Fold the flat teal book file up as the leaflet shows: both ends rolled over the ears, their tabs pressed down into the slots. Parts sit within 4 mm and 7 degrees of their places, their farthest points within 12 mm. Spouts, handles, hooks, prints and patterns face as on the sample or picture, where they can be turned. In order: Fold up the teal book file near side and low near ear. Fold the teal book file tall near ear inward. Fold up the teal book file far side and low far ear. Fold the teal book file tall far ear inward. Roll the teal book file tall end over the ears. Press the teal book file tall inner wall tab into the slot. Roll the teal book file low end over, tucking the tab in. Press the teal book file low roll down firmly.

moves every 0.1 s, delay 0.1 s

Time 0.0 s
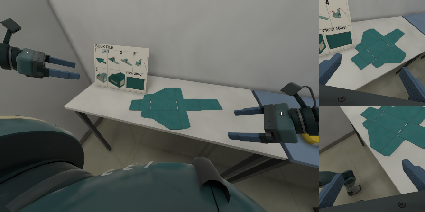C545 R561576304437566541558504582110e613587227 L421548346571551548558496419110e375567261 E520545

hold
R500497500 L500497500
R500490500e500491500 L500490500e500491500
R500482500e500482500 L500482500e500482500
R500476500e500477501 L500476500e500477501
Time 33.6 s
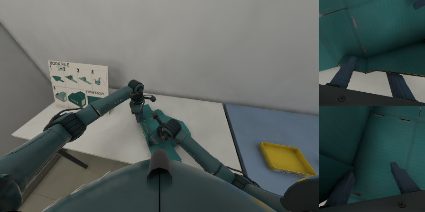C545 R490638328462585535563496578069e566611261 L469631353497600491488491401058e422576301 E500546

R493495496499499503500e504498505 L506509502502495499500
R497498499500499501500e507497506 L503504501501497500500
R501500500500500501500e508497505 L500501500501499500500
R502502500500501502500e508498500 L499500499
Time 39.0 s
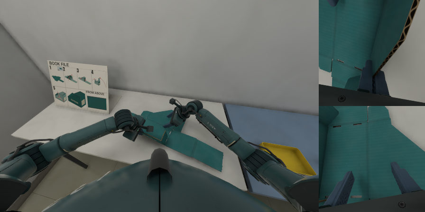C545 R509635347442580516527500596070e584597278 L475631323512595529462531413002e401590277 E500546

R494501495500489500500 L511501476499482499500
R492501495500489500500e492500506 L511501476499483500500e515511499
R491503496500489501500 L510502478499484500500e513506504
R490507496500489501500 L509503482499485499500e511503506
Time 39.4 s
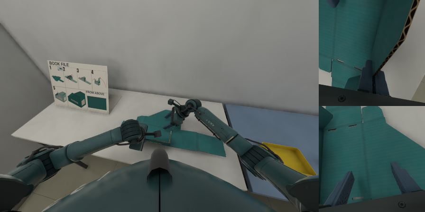C545 R506635345439579507511500599070e581596280 L480632313504595531485531406002e407594277 E500546

R492512497500491500500 L507504486499488499500e508501505
R494517498500493500500 L505504490499492499500e506500504
R497519499500496500500 L502503495498496499500
R499519499
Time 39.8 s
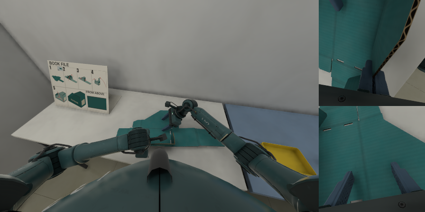C545 R503641344438579499499500600070e577596282 L482632308499594533499533406002e410594279 E500546

R500515500 L500503499
R501517500
hold
R501517499
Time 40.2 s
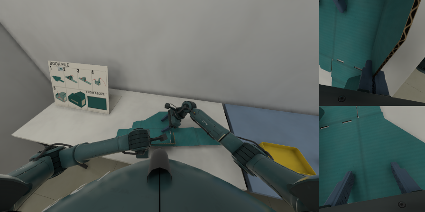C545 R503642345437578499498500600070e577597283 L482632309499594533499533406002e410594280 E500546

L500503499
hold
L500503499497500499540
R501517498 L499503498497500498540
R502517498 L498501501498500498540e493494502
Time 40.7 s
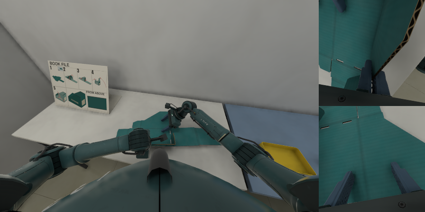C545 R503642345437577499498500600070e577597283 L482632308500595532499532405013e409594279 E500546

R502517497 L496500500499501498540e489490504
L494499499500502497540e486490502
L493498497500502495539e482492496
L492496497499502493500e479492491
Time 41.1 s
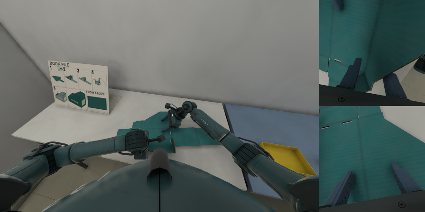C545 R503642345436577499498500600070e577597282 L480632307504595532499532405049e404591279 E500546

L490492496498503489500
L488489495498505485500
L487487495499506483500
L485487496499506482500e458475466
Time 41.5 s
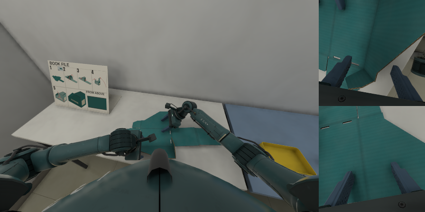C545 R503642345436577499498500600070e577597282 L476628304522593529500529404074e389584271 E500546

L480488498498506482500
L477491499498506483500
L476495500498506483500
L477500500498506482500
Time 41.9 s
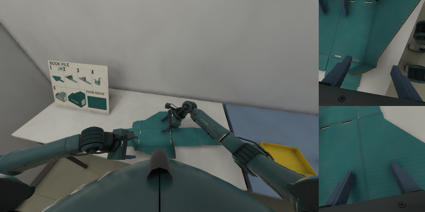C545 R503642345436577499498500600070e577597282 L468624303547585524499527404074e373569256 E500546

L480506501498505481500
L483512501498505481500
L487516501498505482500
L490518501499505484500e501508490
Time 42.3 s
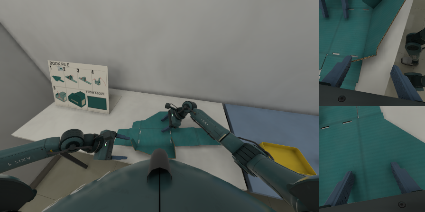C545 R503642345436577499498500600070e577597282 L459627303569571518499525403074e368559249 E500546

L497518502500503488500e505518492
L505517503501502493500
L512514505503501497500
L517509506503500499500
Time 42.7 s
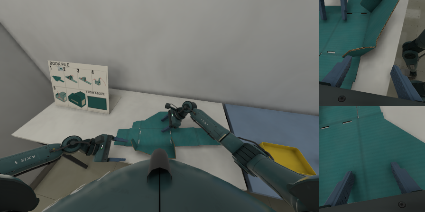C545 R503642345436577499498500600070e577597282 L459634303579560515499526403074e371567247 E500546

L520505505503500500500
L521502504
L521501504502500500500
L520501503
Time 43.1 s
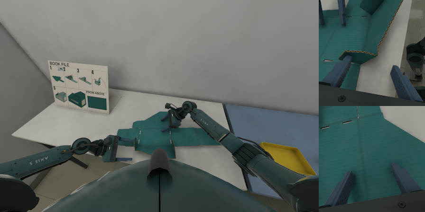C545 R503642345436577499498500600070e577597282 L467636305579559517499529404074e374573250 E500546

L518500504501500500500
L516500505501500500483
L514500507
L511500508499500500473
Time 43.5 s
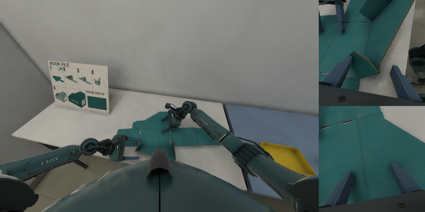C545 R503642345436577499498500600070e577597282 L474636306579558519499532405064e376576254 E500546

L509501509
L508502509500500501476
L507503508
L507502508500500500487
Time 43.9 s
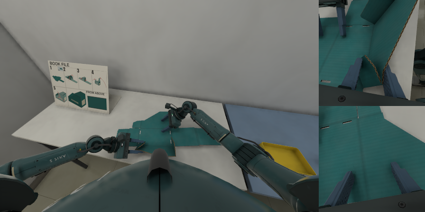C545 R503642345437577499498500600070e577597283 L478636309579559518499531405028e379579257 E500546

L507502506
L506502504
hold
hold
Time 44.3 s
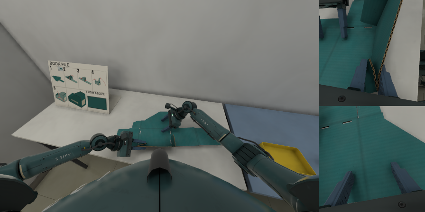C545 R503642345437577499498500600070e577597282 L480636311579559518499531405020e380581258 E500546

hold
L501501502500500500490
L501501502500500500490
L501501502499500500490
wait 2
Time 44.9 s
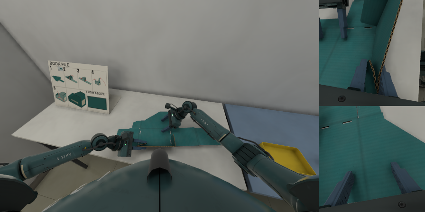C545 R503642345437577499498500600070e577597282 L481636311579559518499531405013e381581258 E500546

L500501501500500500500
L500502500500500500503
hold
hold
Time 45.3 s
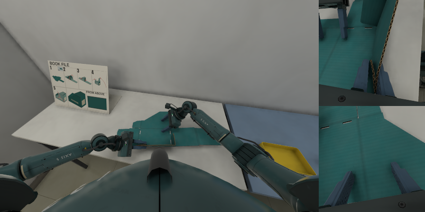C545 R503642345436577499498500600070e577597282 L481637311579558519500531405013e381581258 E500546

L500501501499501500493
L500501501500500500493
L500501501500500500496
hold
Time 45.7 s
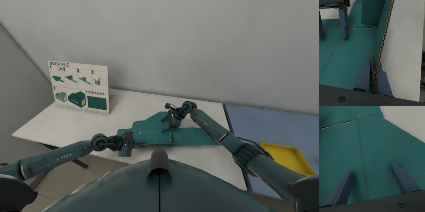C545 R503642345436577499498500600070e577597282 L481636311579558520501532405009e380581257 E500546

hold
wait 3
L500502500499502501540
L500502500499502501540
L500500502499501500540
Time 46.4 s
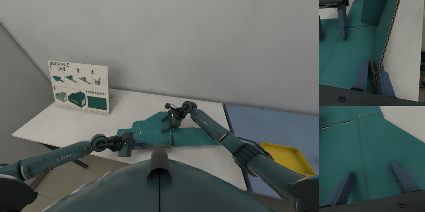C545 R503642345436577499498500600070e577597282 L481637311579559519499532405024e381581258 E500546

L500500502499500500540
L500500502499500500540
L500501501500500500540
L501501501500500500533
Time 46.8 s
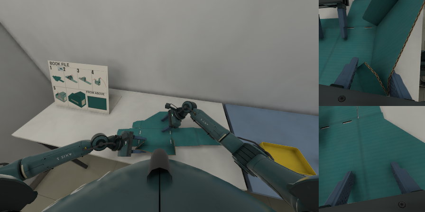C545 R503642345436577499498500600070e577597282 L480637311579559519499531405060e381581258 E500546

hold
hold
hold
hold
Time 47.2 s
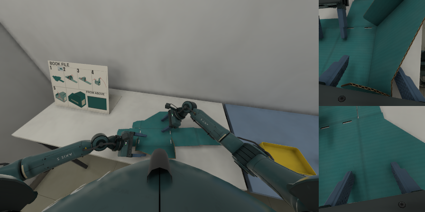C545 R503642345436577499498500600070e577597282 L481637311579559519499531405084e381581258 E500546

hold
hold
hold
hold
L500501502
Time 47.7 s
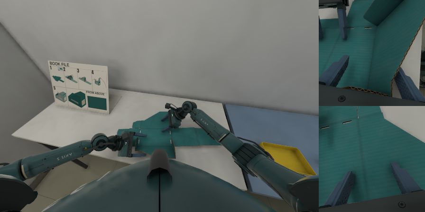C545 R503642345436577499498500600070e577597282 L481637311579559519499531405084e381581258 E500546

L500500502
L500499502500501500500
L500495500
L501489498
L501482495
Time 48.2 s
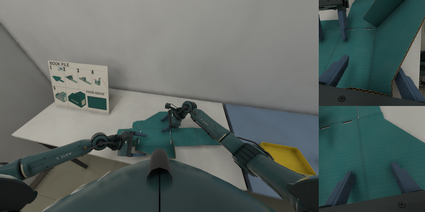C545 R503642345436577499498500600070e577597282 L481634310579559518498531405084e380580258 E500546

L500474492
R502516497 L497469492
R501512497500501497500 L492468495
R500505496500502497500 L486471503498500503500
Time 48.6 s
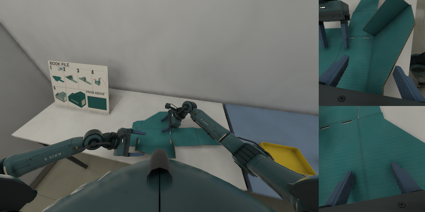C545 R503642345437578499498500600070e577597282 L479622307579559518498531405084e376573256 E500546

R498496494500503498500 L482478514496499509500
R495488491500505498500 L481485525495498514490
R493483489501509498500 L481492533494498516500
R492487485500513498500 L481497538494498517484
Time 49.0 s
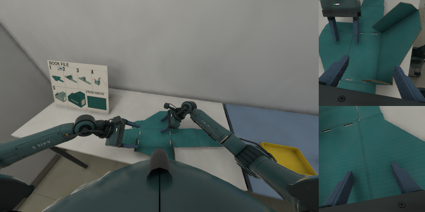C545 R501638341439579503506500600070e580597280 L472615316567572515496524403074e375569262 E500546

R491493481500516498500 L481499539493497518500
R490496480500517498500 L484502537494497518493
R487498480499517498500 L487505536494498518500
R484499483499517498500e488514484 L492510534494498517496
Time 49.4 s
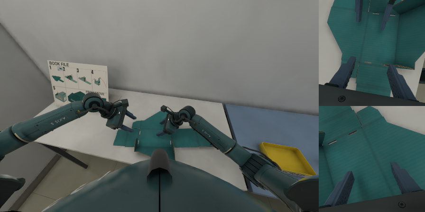C545 R497635333444581517529500596070e581601273 L465615332546588510494514401060e384570277 E500546

R481501486499517498500 L497515532494497517500
R480502488499517498500 L502522529494497518500
R480502489499516498500 L507526528494498518500
R483501491499514498500 L511529525494498517500
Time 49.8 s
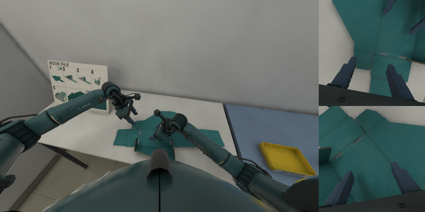C545 R489636327452583528551500586070e573607267 L465623344522597502495503400056e399570292 E500546

R487500494499510499500 L513531523494497516500
R493501497500506500500 L512528519495498514500
R497501498 L509521513497499511500
L506512508499499506500
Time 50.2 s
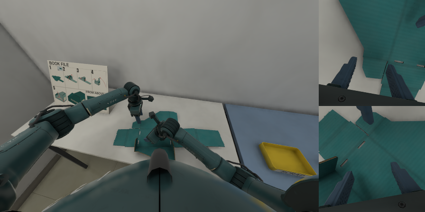C545 R485636325456584533560500580070e568608265 L470634352502600495498495400056e417571301 E500546

hold
L500501501500500501500
hold
L500501500500500500500
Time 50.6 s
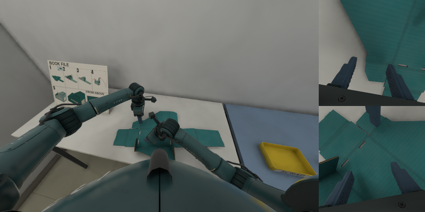C545 R485636325456584533559500580070e568608265 L470635353499600495498495400056e419571302 E500546

hold
hold
R499501501
L501500500
hold
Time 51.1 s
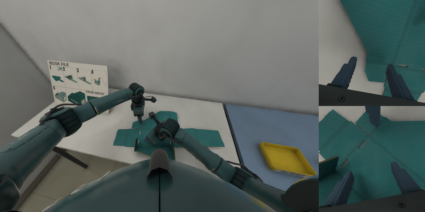C545 R485636326456584533559500580070e568608266 L470636353500600495498495400056e419571302 E500546

hold
hold
R500504499 L499503499
R500508498500501500500 L498507498
R500515498 L497512496
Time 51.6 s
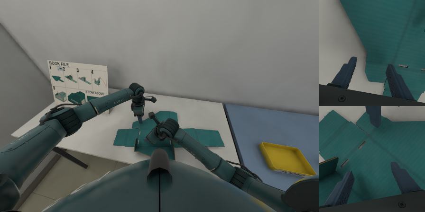C545 R485637325456584533559500580070e568609265 L470636353500600495498495400056e419572302 E500546

R499519498499501500500 L497515495500499500500
R499522499 L497517495
R500519499 L498515496
R501521499 L498512498
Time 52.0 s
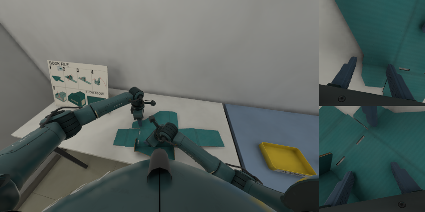C545 R484642325455583533560500580070e568609264 L469642352500600495499495400056e418574301 E500546

R501524499 L499508501
hold
R501525499
R501525499498500496500
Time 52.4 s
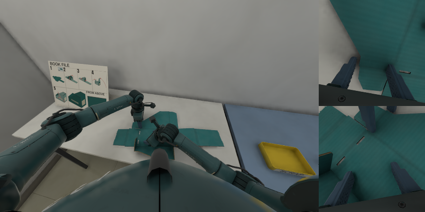C545 R484642326454582535560500580070e568610264 L469644352500600495499495400056e419575301 E500546

hold
hold
R503525500 L498502499499499500500
R504526500 L498502497498499500500
R505526500 L498501494
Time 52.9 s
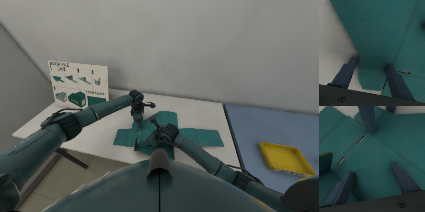C545 R484642326453581535560500580070e569610263 L468644351500600494500494400056e418575301 E500546

L499501492
L499501494
L499502493
L499501493
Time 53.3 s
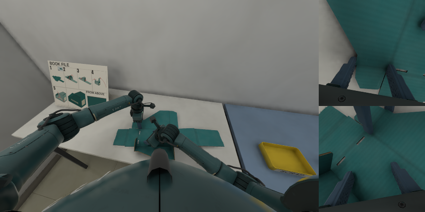C545 R484642326453581535560501580070e569610263 L468643349500600496500496400057e416575300 E500546

L499499493
L499496493
L499494493
L499493492
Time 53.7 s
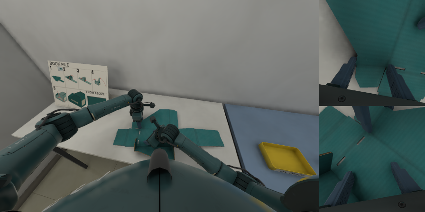C545 R484642326453581535560501580070e569610263 L468640349500600496500496400057e415574300 E500546

L499492491
L499492490
L499493490
L499497492
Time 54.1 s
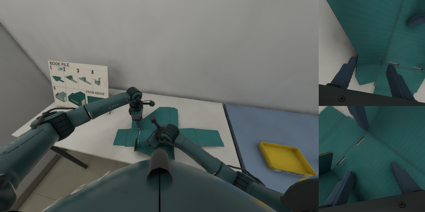C545 R484642326453581535560501580070e569610263 L468636347500600496500496400057e413573300 E500546

hold
L499503496
hold
hold
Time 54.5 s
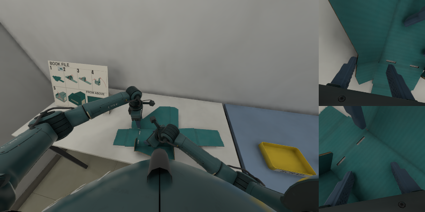C545 R484642326453581535560501580070e569610263 L468635346500600495500495400057e413572300 E500546

R505526499 L500502501496500500500
R505526498 L501502506495500500500
L501508511494500500500
L501514514493500500500
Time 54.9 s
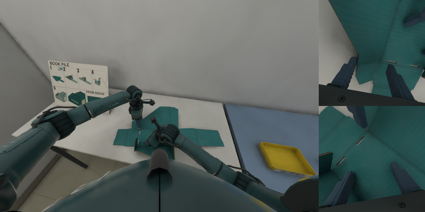C545 R485642326453581535560500580070e569610263 L469636348500600490500490400056e416572301 E500546

L500517509492500500500
L500516502492500500500
L500509496493500500500
L500502493493500500500
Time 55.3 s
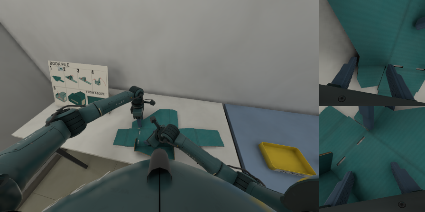C545 R484642326453581535560500580070e569610263 L469642349500598480500480402056e423573303 E500546

L499494492492500500500
L499490490490500500500
L499488487490500500500
L499489485492500500500
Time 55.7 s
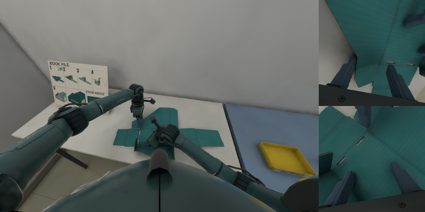C545 R484642325453581535560500580070e569610263 L469637347501596471501471404057e424571304 E500546

L499491482497501501500
L499493479502501501500
L499496476504500500500
L499498476504500500500
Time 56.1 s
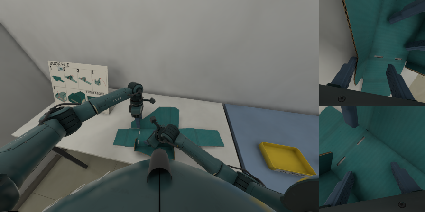C545 R484642326453581535560500580070e569610263 L469632340500597474500474403056e416571302 E500546

L499500479503500500500
L500501482502500500500
L500502486
hold
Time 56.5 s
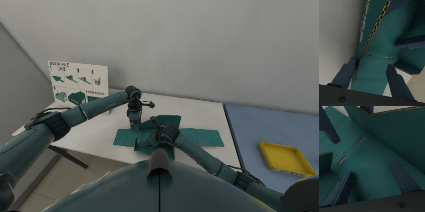C545 R485642326453581535560500580070e569610263 L469631333500598479500479402056e410573298 E500546

L500500500500500500500
L500498507503500500500
L499495515507500499500
L498493521509499498500
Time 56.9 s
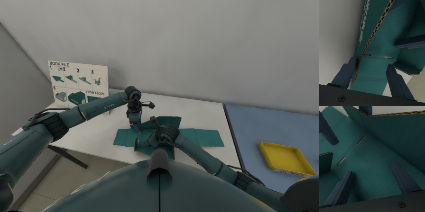C545 R484642326453581535560500580070e569610263 L469630335500599484500484401056e409572298 E500546

L497491524507499492500
L497492524504499486500
L495493524502499483500
L493495524502499483518
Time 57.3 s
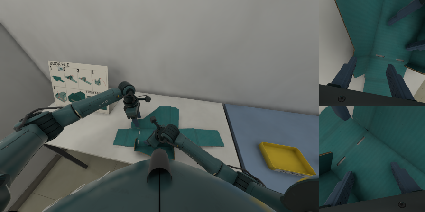C545 R485642326453581535560500580070e569610263 L467626345517598491500491400056e405571297 E500546

L492497525502499483500
L490500526502499483500
L487504529502499483500
L485507529502499483500
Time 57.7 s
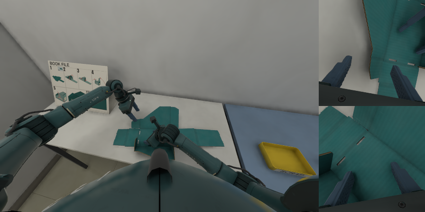C545 R485642326453581535560500580070e569610263 L463625355541591495499495400074e402572294 E500546

L486510528502499483500
L489512524502500483500
L493516518501500483500
L495518514502499483500
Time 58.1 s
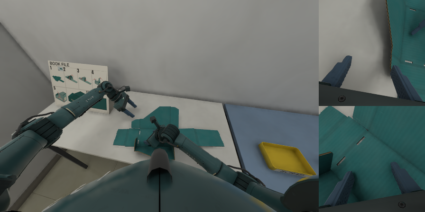C545 R485642326453581535560500580070e569610263 L458629365562578497499497400074e406576295 E500546

L498520508502499484500
L500520505502499485500
L501516503501499489500
L501511502500500493500
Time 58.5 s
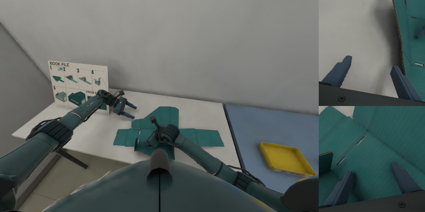C545 R484642326453581535560500580070e569610263 L458636366577564500500500400074e412580295 E500546

L501506502500500497500
L500503502500500499500
hold
hold
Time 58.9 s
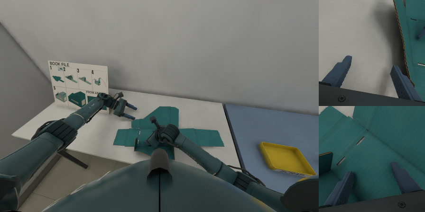C545 R484642326453581535560500580070e569610263 L458637367579562500500500400074e414580296 E500546

hold
hold
L500503502
L499503503
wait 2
